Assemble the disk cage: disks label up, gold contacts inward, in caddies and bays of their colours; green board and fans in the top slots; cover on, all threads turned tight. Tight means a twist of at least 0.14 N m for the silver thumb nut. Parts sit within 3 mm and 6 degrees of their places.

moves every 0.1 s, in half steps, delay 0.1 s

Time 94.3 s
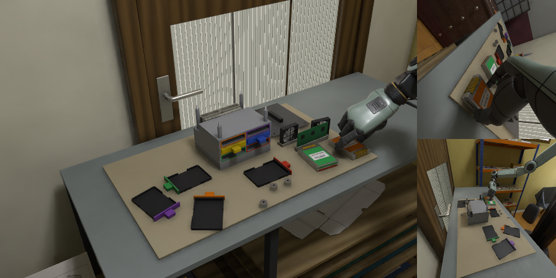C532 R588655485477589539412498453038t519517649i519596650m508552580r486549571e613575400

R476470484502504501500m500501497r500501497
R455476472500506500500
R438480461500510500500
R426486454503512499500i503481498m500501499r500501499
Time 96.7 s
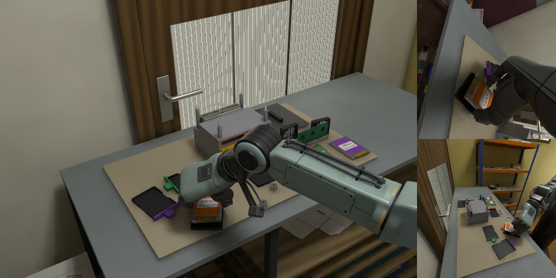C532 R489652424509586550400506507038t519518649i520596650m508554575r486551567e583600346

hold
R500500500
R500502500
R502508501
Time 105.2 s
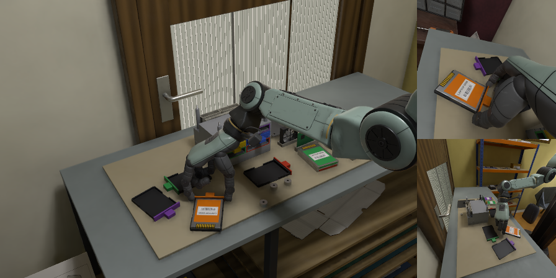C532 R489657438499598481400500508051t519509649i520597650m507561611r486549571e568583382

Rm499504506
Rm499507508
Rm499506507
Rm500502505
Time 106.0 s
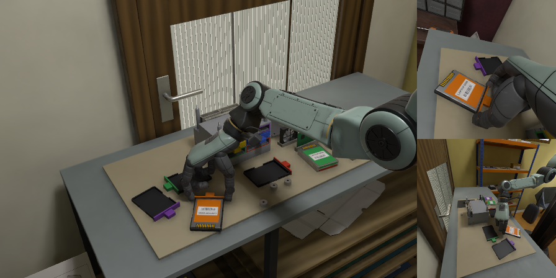C532 R489657438499598481400500508053t519509649i520597650m506565623r486549571e568583382

Rm500493501
hold
Rm501493501
Rm501493500
Rm500493500
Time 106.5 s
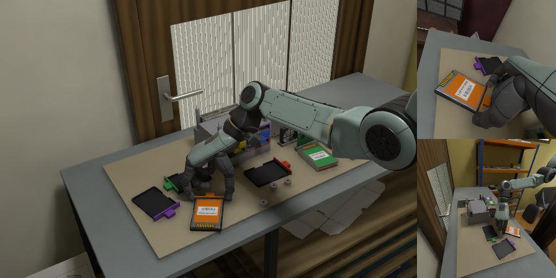C532 R489657438499598481400500508049t519509649i519597650m506558625r486549571e568583382

Rm500493500
hold
hold
hold
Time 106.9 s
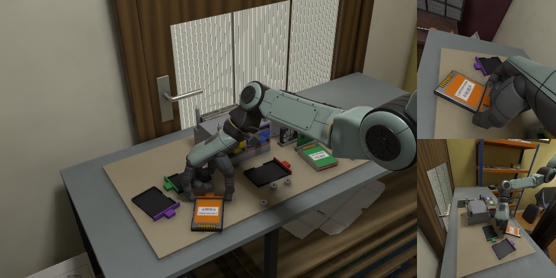C532 R489657437499598481400500508046t519509649i520597650m507550625r486549571e567583382

Rm500500503
hold
Rm500500504
Rm500501504
Rm500501504
Rm500501504
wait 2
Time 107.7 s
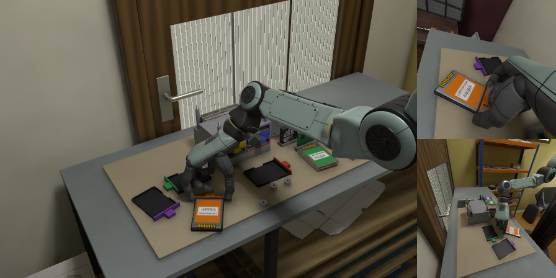C532 R489657437499598481400500508046t519509649i520597650m507551632r486549571e567583382

hold
Rm500502504
hold
Rm500502504
Rm500502503
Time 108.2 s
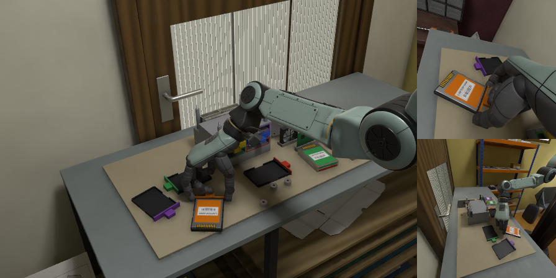C532 R489657437499598481400500508047t519509649i520597650m506553637r486549571e567583382

Rm499504504
Rm499505505
hold
hold
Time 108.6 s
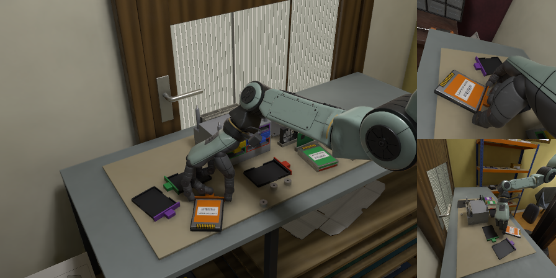C532 R489657437499598481400500508047t519509649i520597650m506552638r486549571e568583381

Rm500502501
Rm500503502
Rm500505503
Rm501506505
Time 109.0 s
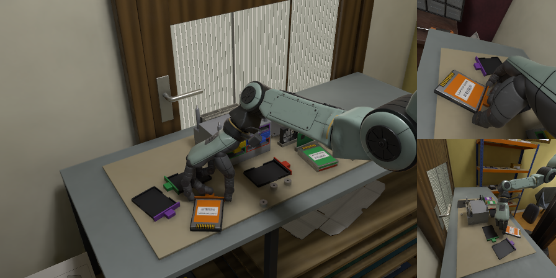C532 R489657437499598481400500508047t519509649i520597650m506552637r486549571e568583381

R500500500m501507506
R500486500m500508506
R500470500500502500500
R502462501500512500500m499500499
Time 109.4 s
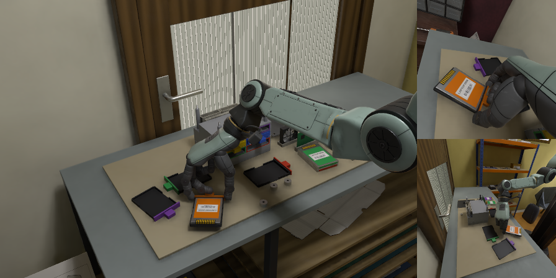C532 R489655438499598481400500508047t519510649i520598650m507555640r486549571e568584381

R507462498500528500500m500498498
R516470498502542501500m500497498
R520476499502554501500
R523480500500560500500m500499501
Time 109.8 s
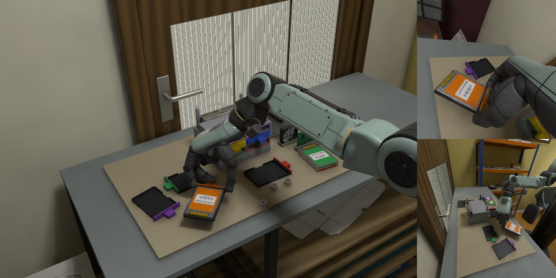C532 R491648438494598484405500532046t519510649i520598650m506552637r486549571e573589373

R525480503501560498500m500502503
R528482504503560499500
R530482505503560499500
R534482507501560498500
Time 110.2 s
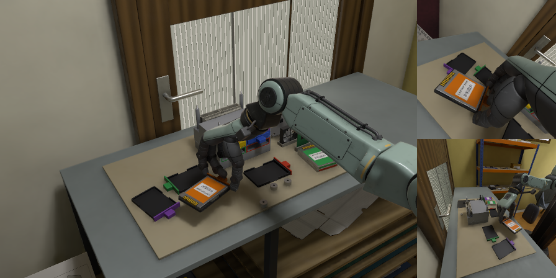C532 R497644438488599489430500571046t519510649i520598650m506552638r486549571e580596360

R535482509501562496500
R537486510501562496500
R537486510501560496500
R539486511500560496500
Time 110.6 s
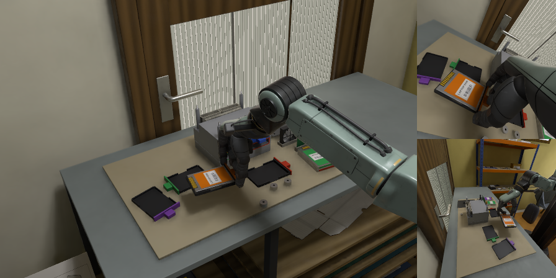C532 R505640441486599496470500595046t519510649i520598650m506552638r486549571e583598353

R539486511500562496500
R536488512500562496500
R532492512500560496500
R526494510499556497500
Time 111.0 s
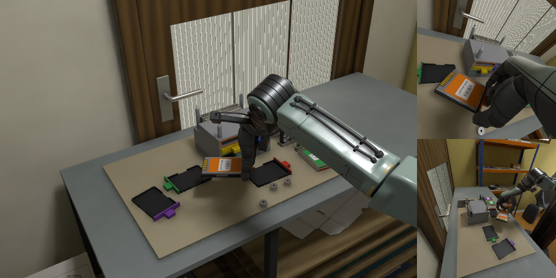C532 R513637443487599502516500599046t519510649i520598650m506552638r486549571e581598352

R522496509499554497500
R519496507498550495500
R517498506498546495500
R515500506499546497500
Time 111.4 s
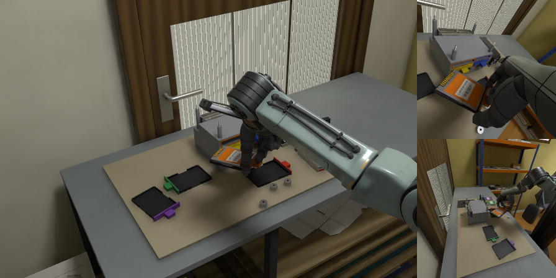C532 R518636445490599506553500585046t519510649i520598650m506552638r486549571e575596356

R513500505498544499500
R510500506496544499500
R509502505497542497500
R505502504499532497500
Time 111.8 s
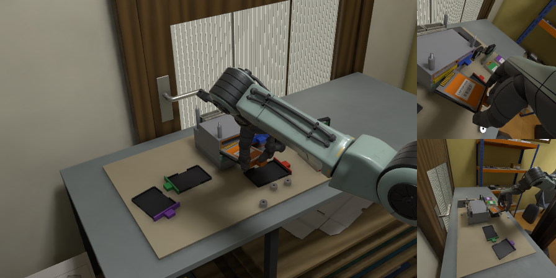C532 R521636446493599508578500562046t519510649i520598650m506552638r486549571e568592362

R504502501498522499500
R502498501500512500500
R503498499
hold
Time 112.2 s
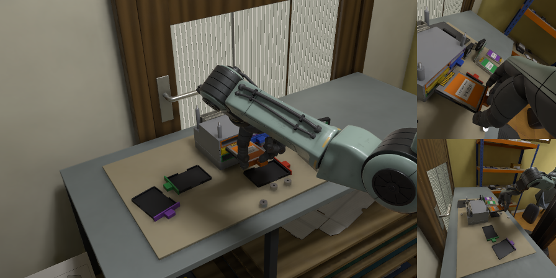C532 R522637447495600509587500550046t519510649i520598650m506552638r486549571e564589366

hold
R497502507505498504500
R496502511510498506500
R496500511
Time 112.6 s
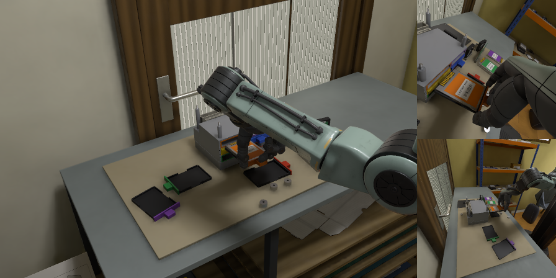C532 R521637448493599511586500551046t519510649i520598650m506552638r486549571e564589365

R494498510504498501500
R494500510
R494504510
R494502510
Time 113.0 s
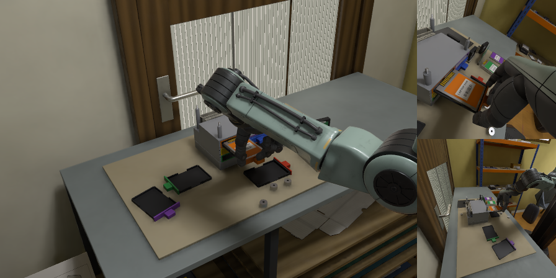C532 R520637450492599513586500552046t519510649i520598650m506552638r486549571e564589365

R495500509
R495498507
hold
hold
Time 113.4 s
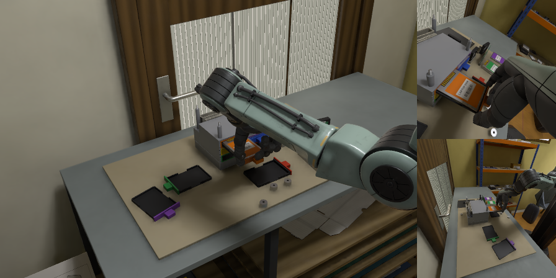C532 R520637451493599513586499552046t517510649i519598650m506552638r486549571e563588367

R493498512
R488498519
R484498524499500502500
R483498528
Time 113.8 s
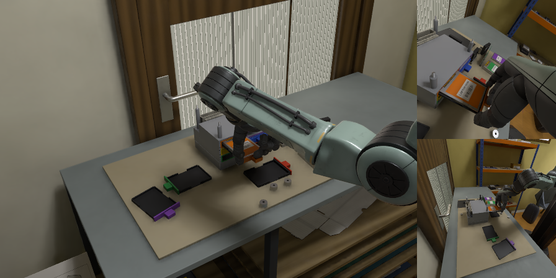C532 R519638453493599513586500551046t516510648i519598650m506552638r486549571e562587368

R480498529500500500500
R482498525
R482496525500500500500
R485498522
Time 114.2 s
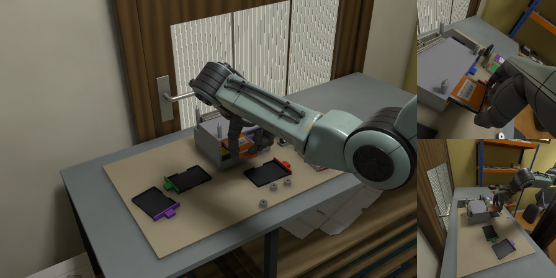C532 R516637458493599512586500551046t515510648i519598650m506552639r486549571e558584372

R487498517
hold
hold
hold
